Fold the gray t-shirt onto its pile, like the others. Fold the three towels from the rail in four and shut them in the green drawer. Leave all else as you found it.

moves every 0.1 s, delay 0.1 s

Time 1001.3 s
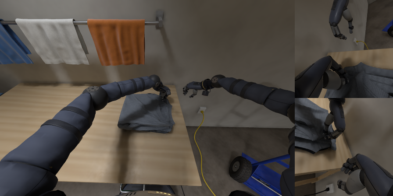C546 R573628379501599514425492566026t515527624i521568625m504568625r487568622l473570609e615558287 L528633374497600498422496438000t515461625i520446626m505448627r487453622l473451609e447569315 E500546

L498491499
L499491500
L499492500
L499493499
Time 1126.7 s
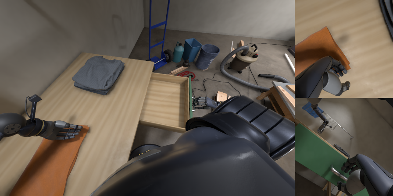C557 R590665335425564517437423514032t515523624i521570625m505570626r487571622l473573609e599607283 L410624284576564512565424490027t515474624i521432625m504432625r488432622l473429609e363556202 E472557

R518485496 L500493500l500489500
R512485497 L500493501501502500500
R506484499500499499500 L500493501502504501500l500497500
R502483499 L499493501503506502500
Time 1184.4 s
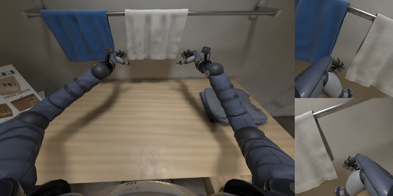C549 R549574396429541557549472582060t515509624i521584625m504584626r488585621l472587609e599601282 L466574395570541558550529419060t515491624i521416625m504416625r487415622l472413609e390584292 E500549

R486499515 L504500514e509497509
R485500513 L510500513e512497511
R486500511 L514500512e514499511
R487500509 L516499510
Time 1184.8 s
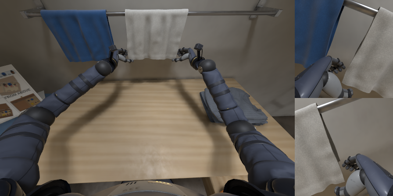C549 R543574403428541556548472583060t515509624i521584625m504584626r488585621l472587609e593599288 L469574401570541558550529418060t515491624i521416625m504416625r487415622l472413609e394583296 E500549

R489499507 L514500508
R493500504 L508500504
hold
L500499499
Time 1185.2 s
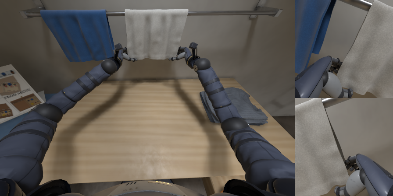C549 R539574405428541556548472583060t515509624i521584625m504584626r488585621l472587609e589599292 L474574404570541558550529419060t515491624i521416625m504416625r487415622l472413609e399583299 E500549

R500499499
hold
hold
hold
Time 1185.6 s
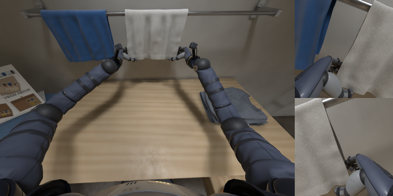C549 R539574405428541556548472583060t515509624i521584625m504584626r488585621l472587609e589599292 L474574404570541558550529419060t515491624i521416625m504416625r487415622l472413609e400583299 E500549

hold
hold
hold
hold
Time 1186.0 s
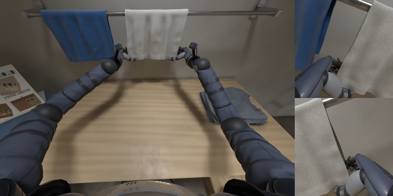C549 R539574405428541556548472583060t515509624i521584625m504584626r488585621l472587609e589599292 L474574404570541558550529419060t515491624i521416625m504416625r487415622l472413609e400583299 E500549

hold
hold
hold
hold
